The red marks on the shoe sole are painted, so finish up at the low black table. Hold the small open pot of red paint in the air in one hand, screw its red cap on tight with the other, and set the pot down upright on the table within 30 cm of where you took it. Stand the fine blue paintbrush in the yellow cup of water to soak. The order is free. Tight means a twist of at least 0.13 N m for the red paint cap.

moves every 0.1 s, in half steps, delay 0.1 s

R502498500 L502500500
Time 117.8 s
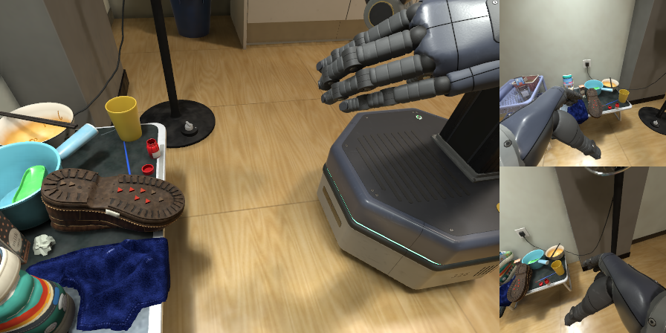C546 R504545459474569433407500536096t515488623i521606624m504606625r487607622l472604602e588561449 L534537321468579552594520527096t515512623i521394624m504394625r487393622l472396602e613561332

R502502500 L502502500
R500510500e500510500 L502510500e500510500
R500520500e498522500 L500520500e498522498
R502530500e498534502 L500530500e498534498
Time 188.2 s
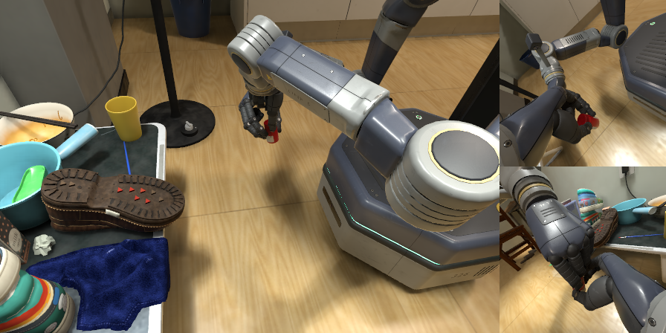C546 R515607385542554427413500450020t519529624i523565626m507562625r490543556l478542550e585614445 L516600384509599494487495401008t516469623i516437624m506455563r490457555l478458551e553554302

L500500500
L500500500
Lt500487496i501513496
Lt500495499i500505499
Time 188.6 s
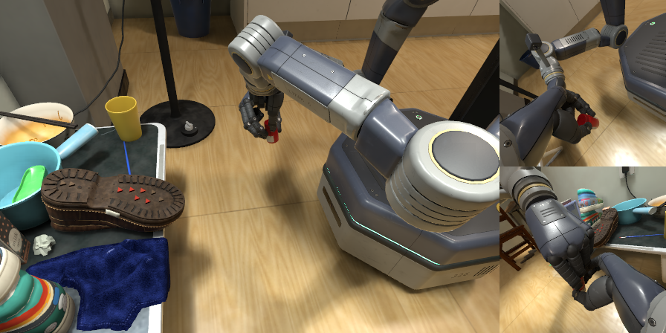C546 R515607385542554427413500450020t518529624i523565626m507562625r490543556l478542550e585614445 L516600384509599494487495401008t516469623i516437624m506455563r490457555l478458551e553554302

Lt500501500i500499500
Lt500502500i501498500
Lt500503500i501497500
Lt499504500i500497500
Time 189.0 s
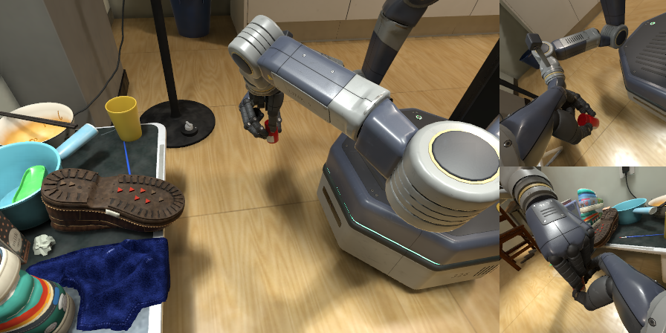C546 R515607385542554427413500450020t518529624i523565626m507562625r490543556l478542550e585614445 L516600384508599494487495401012t517472624i516434625m506455563r490457555l478458551e553554302

Lt499510500i500491500m500501505r500501502l500501501
Lt498510500i499491500m500500506r500502506l501502505
Lt499507501i499492501m500500506r500502504l500502504
Li499492501m500500506r500502507l501501506
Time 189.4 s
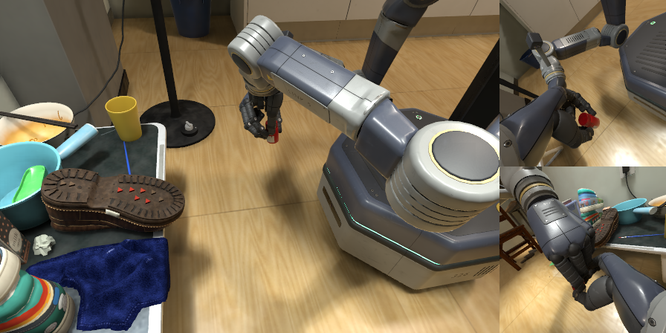C546 R515607385542554427413500450020t517529624i523565626m507562625r490543556l478542550e585614445 L516600383508599494487495401025t515482624i516428625m506456569r490459560l478460554e553554302

L502496502i499492501m500501505l500501504
L500480502t500499500r500501505l501501504
L496458504i499493501m500500502r500500502l500500502
L494448504i500495500
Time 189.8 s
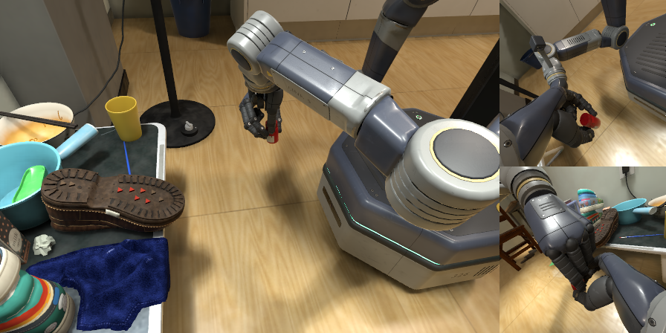C546 R515607385542554427413500450019t517529624i523565626m507562625r490543556l478542550e585614445 L516596384508599494487495401029t515482625i515420626m506457574r490460566l479461559e552553302

L496450502i500503500
L500468502i501505500
L500486500i500505500
L500498500
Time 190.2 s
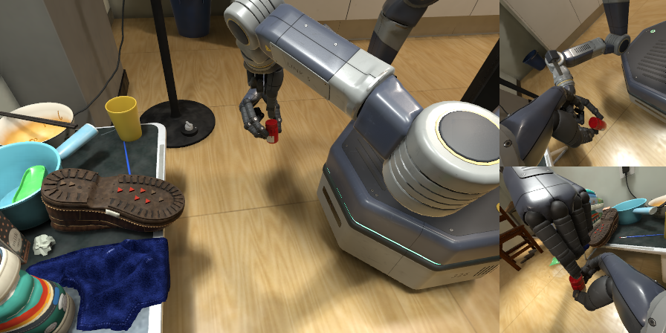C546 R515607385542554427413500450019t517529624i523565626m507562625r490543556l478542550e585614445 L515588384508599494487495401027t515481624i515424626m506456574r490460566l478461559e551549303

hold
hold
hold
hold
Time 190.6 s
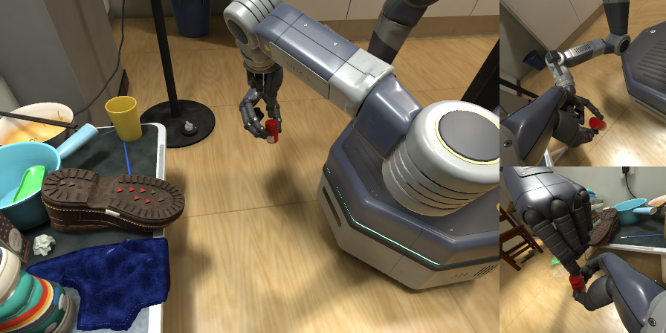C546 R515607385542554427413500450019t517529624i523565626m507562625r490543556l478542550e585614445 L515589384508599494487495401026t515481624i515424626m506456574r490460566l478461559e551549303

hold
hold
hold
hold
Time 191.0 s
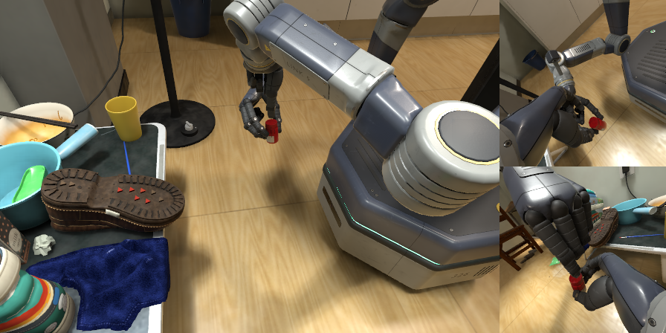C546 R515607385542554427413500450019t517529624i523565626m507562625r490543556l478542550e585614445 L515589384508599494487495401026t515481624i515424626m506456574r490460566l478461559e551549303

hold
hold
hold
hold
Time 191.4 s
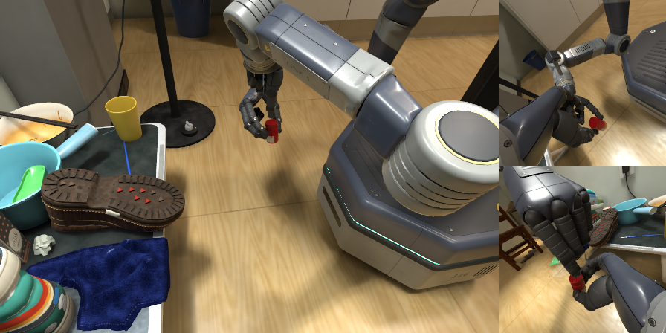C546 R515607385542554427413500450019t517529624i523565626m507562625r490543556l478542550e585614445 L515589384508599494487495401026t515481624i515424626m506456574r490460566l478461559e551549303

hold
hold
hold
hold
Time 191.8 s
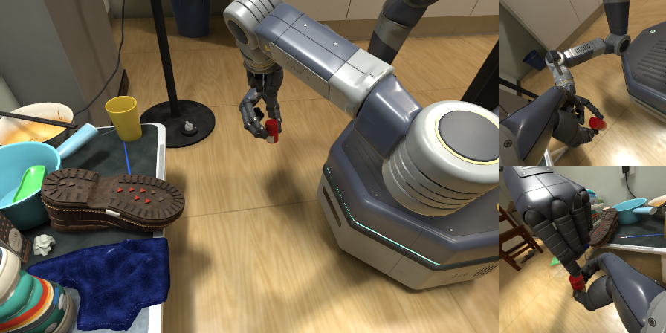C546 R515607385542554427413500450019t517529624i523565626m507562625r490543556l478542550e585614445 L515589384508599494487495401026t515481624i515424626m506456574r490460566l478461559e551549303

hold
hold
hold
hold
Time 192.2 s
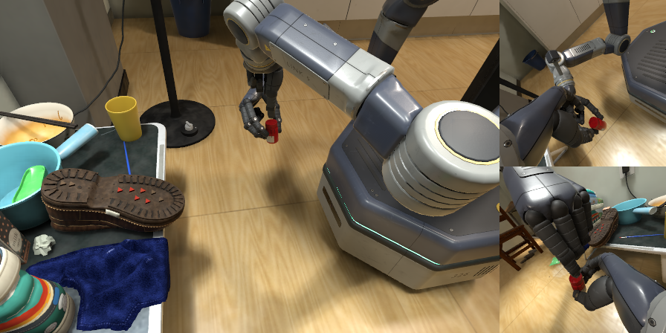C546 R515607385542554427413500450019t517529624i523565626m507562625r490543556l478542550e585614445 L515589384508599494487495401026t515481624i515424626m506456574r490460566l478461559e551549303

hold
hold
hold
hold
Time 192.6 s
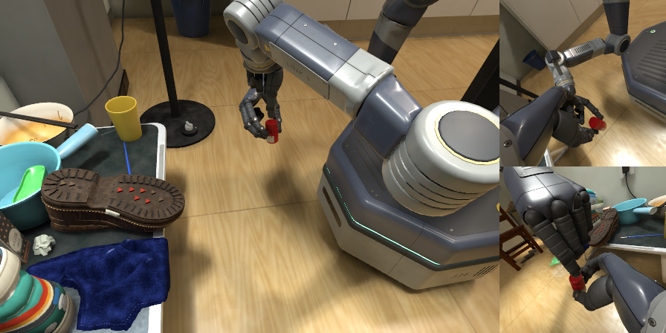C546 R515607385542554427413500450019t517529624i523565626m507562625r490543556l478542550e585614445 L515589384508599494487495401026t515481624i515424626m506456574r490460566l478461559e551549303

hold
hold
hold
hold
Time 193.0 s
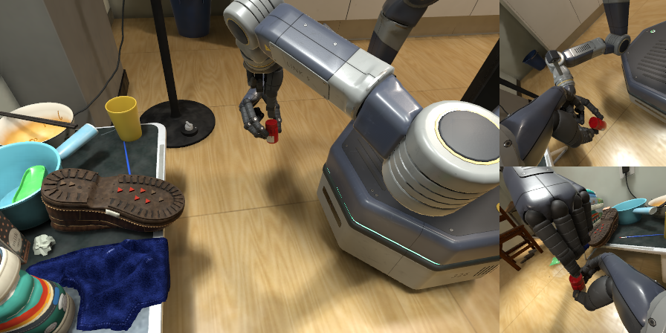C546 R515607385542554427413500450019t517529624i523565626m507562625r490543556l478542550e585614445 L515589384508599494487495401026t515481624i515424626m506456574r490460566l478461559e551549303

hold
hold
hold
hold
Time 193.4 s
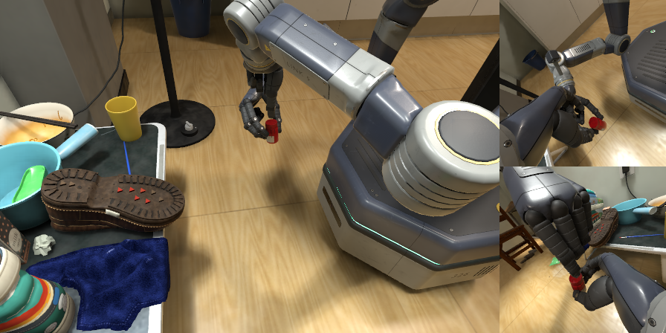C546 R515607385542554427413500450019t517529624i523565626m507562625r490543556l478542550e585614445 L515589384508599494487495401026t515481624i515424626m506456574r490460566l478461559e551549303

hold
hold
hold
hold
